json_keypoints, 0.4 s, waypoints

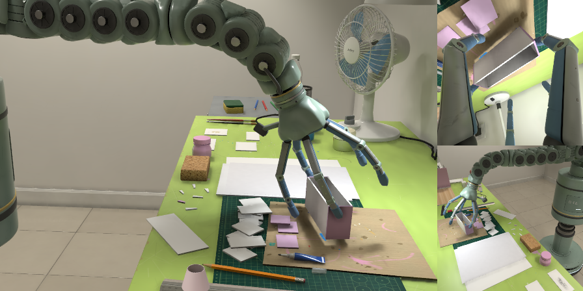R 524 -637 83, 39 -30 -87, 70 -52 50, 169, tips 0 -91 191, 79 -26 190, 53 73 191, -53 73 191, -79 -26 190. Camera -274 -1178 455, 64 71 -29, 74 -67 2
{"arm": {"points": [476.5, -601.1, 187.3, 458.0, -588.2, 36.2, 589.7, -686.3, 130.1], "thumb": [0.0, -90.8, 191.2], "index": [78.7, -25.6, 190.0], "middle": [53.3, 73.4, 191.2], "ring": [-53.4, 73.5, 191.1], "little": [-78.5, -25.5, 190.1]}}

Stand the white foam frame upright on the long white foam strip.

{"arm": {"points": [449.2, -584.5, 223.1, 429.9, -571.2, 72.0, 565.8, -664.7, 165.3], "thumb": [0.0, -90.9, 191.2], "index": [56.1, -18.7, 191.9], "middle": [53.6, 73.6, 191.1], "ring": [-53.6, 73.6, 191.1], "little": [-55.9, -18.6, 191.9]}}
